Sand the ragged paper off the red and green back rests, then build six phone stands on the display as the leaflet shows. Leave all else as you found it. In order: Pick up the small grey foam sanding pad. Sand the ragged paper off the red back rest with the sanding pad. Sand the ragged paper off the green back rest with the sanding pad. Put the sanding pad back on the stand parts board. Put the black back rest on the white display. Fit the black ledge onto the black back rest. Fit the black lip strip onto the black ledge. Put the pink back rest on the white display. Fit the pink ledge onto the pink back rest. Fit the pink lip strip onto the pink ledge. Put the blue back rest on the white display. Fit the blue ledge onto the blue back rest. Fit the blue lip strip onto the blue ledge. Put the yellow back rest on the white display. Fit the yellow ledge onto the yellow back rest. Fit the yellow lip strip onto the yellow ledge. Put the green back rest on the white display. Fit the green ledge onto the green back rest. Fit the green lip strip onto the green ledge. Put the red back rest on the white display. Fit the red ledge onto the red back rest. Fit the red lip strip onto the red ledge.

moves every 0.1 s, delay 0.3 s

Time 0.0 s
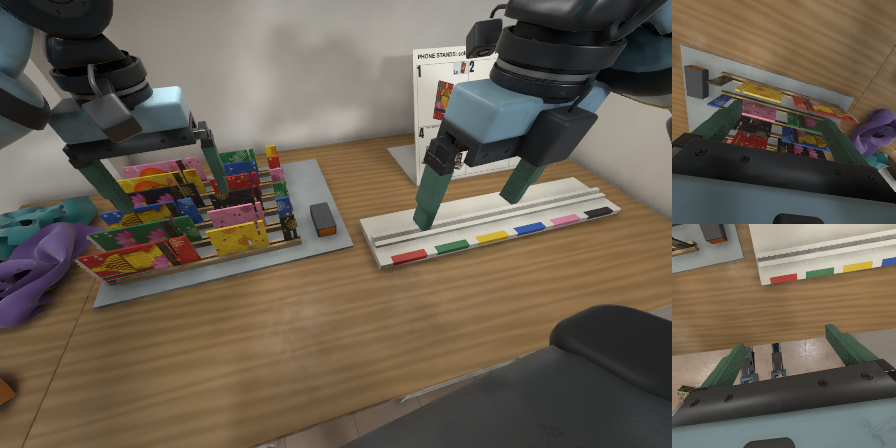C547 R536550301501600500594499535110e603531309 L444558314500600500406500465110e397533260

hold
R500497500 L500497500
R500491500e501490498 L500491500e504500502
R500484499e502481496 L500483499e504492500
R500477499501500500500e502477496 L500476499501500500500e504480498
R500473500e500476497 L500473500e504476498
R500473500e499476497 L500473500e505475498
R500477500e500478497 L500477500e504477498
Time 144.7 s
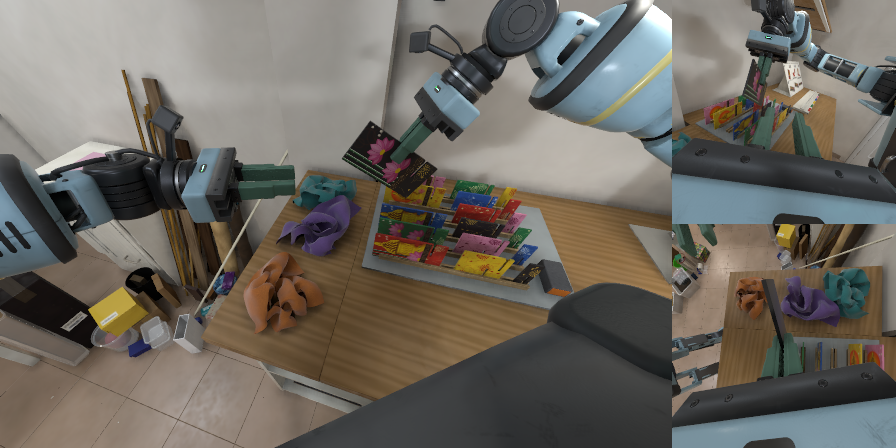C547 R521559343440580496499504600003e614541304 L484556322599505514514498401026e384538254

R482485481501494516500
R481491484500496512500e501503499
R478497486500498507500
R478503490
R481508494
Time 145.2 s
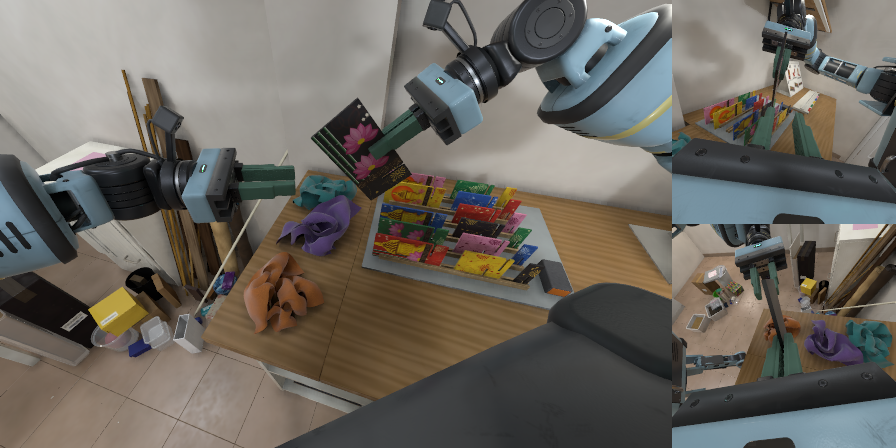C547 R509549330419558489487501599003e616544303 L484556322599505514514498401026e384538254

R489506497
R497502499
R500500500
hold
L501500500
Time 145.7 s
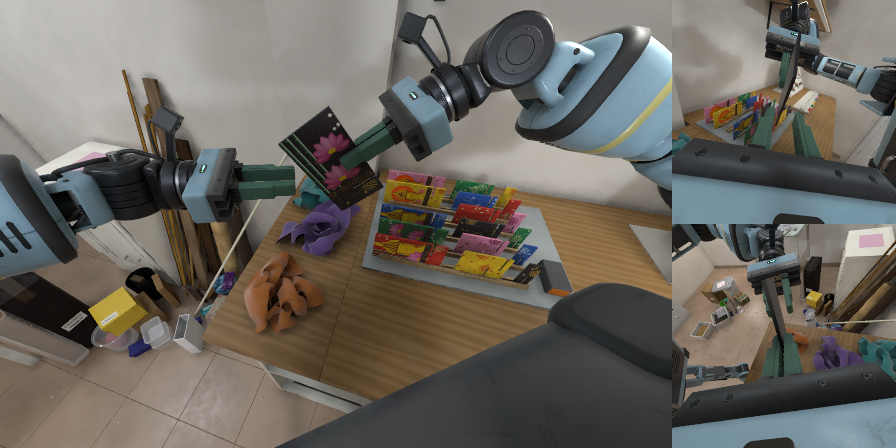C547 R500551326417555488486500599003e613545305 L484557322599505514514498401026e384538254

L508502502501499499500
L515504504
L518504504500500499500
L519503503
L520502503
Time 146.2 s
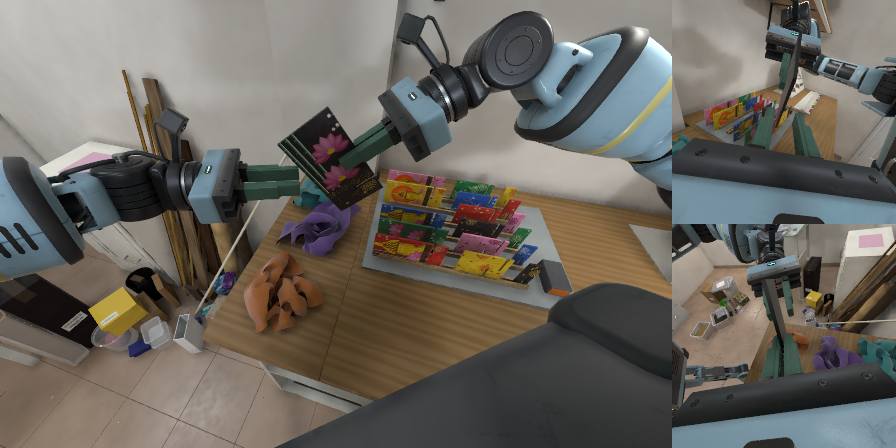C547 R500551326417555488486500599003e613545306 L487557323599504514514499401026e386540256

L520500503
L518500502
L515501502
L509501501
hold
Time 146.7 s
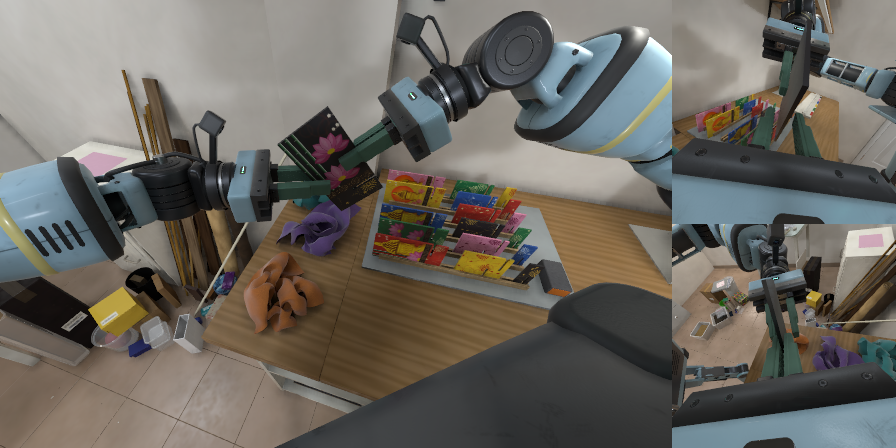C547 R500551326417555488486500599003e613545305 L498558325599504514514499401026e391542261

hold
L500500500501500500474
hold
L500500500500500500500
hold
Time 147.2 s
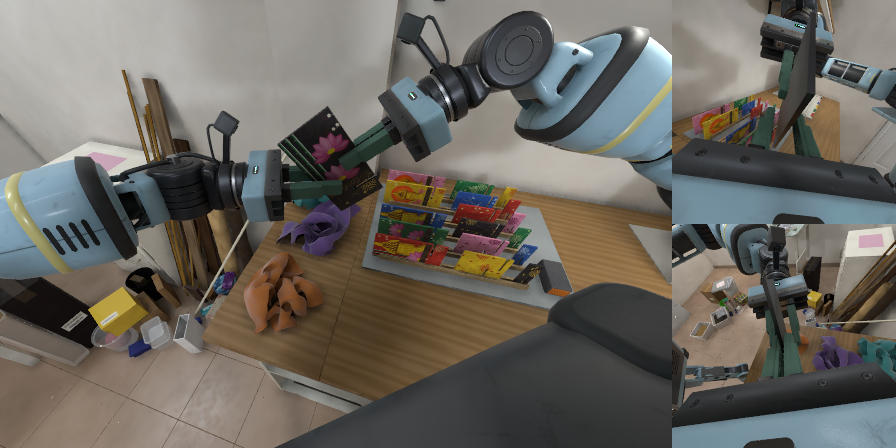C547 R500551326417555488486500599003e613545306 L500558325599504514514499401018e393543262

hold
hold
R500500501500500500523
hold
hold
hold
